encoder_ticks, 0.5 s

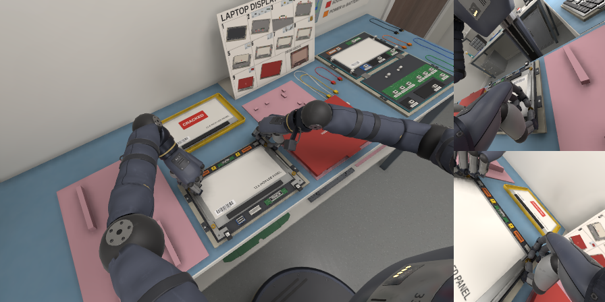R joints 35 42 -45 110 36 -67 28, 545 -162 1, 6 3 -100, 92 37 7, 1, tips 17 34 106, 19 57 107, 6 44 67, -10 41 60, -22 40 54. L joints 76 11 -89 38 113 -107 -132, 551 116 1, -6 -3 -100, 95 31 -6, 2, tips 20 -34 106, 19 -57 108, 6 -45 63, -10 -42 56, -22 -41 51. Torso joints 643. Base. Camera 216 185 634, 50 -30 -82, -57 -82 -5
2444,2525,1540,3305,2462,1289,2362,1,17,34,106,19,57,107,6,44,67,-10,41,60,-22,40,54,2918,2167,1035,2482,3330,835,544,2,20,-34,106,19,-57,108,6,-45,63,-10,-42,56,-22,-41,51,643,0,0,2048

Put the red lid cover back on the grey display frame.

2465,2527,1550,3323,2480,1255,2365,31,15,13,114,15,84,117,6,44,73,-10,41,63,-21,39,58,2934,2184,1051,2518,3334,822,578,32,15,-13,114,15,-84,117,6,-43,71,-10,-41,62,-21,-38,55,643,0,0,2048
